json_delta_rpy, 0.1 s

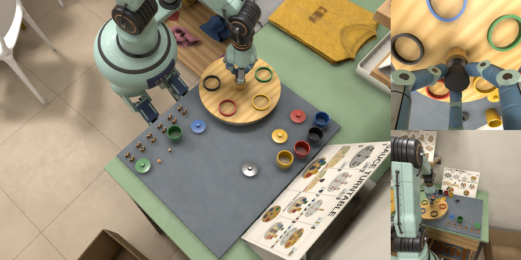R 350 95 150, 0 0 -100, 97 25 0, 26, tips 0 -20 146, 20 11 146, -18 10 146. Base. Camera 797 -463 1171, -36 27 -89, 71 70 -7

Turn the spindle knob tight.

{"arm": {"rotation": {"roll": -0.1, "pitch": 0.1, "yaw": -12.8}, "grip": 0.08}}
